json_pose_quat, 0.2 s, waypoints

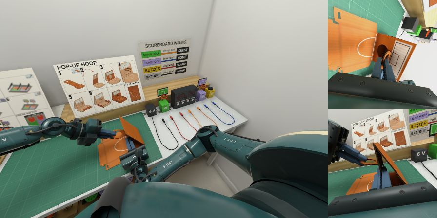R 447 31 77, 99 17 0, 17 -99 0, 2. L 480 96 109, 12 -70 -70, 13 -69 71, 8. Base. Camera 107 -30 546, 70 -26 -66, -34 -94 0
{"right": {"position": [0.447, 0.031, 0.077], "rotation": [0.057, -0.704, -0.061, -0.705], "gripper": 0.002}, "left": {"position": [0.480, 0.096, 0.109], "rotation": [0.383, 0.919, 0.085, 0.032], "gripper": 0.008}, "base": [0.000, 0.000, 0.000]}

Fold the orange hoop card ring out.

{"right": {"position": [0.449, 0.031, 0.072], "rotation": [0.052, -0.705, -0.061, -0.704], "gripper": 0.001}, "left": {"position": [0.481, 0.087, 0.125], "rotation": [0.383, 0.919, 0.081, 0.031], "gripper": 0.006}}
